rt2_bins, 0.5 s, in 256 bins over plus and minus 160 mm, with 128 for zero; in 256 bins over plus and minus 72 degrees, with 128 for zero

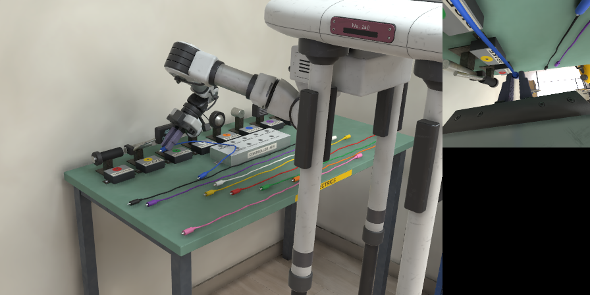R 762 71 96, 6 71 -70, -100 -1 -9, 12. Base. Camera -555 1044 732, 68 -63 -37, -67 -74 1

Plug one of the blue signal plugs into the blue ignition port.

0 145 26 150 84 115 138 255 128 128 128
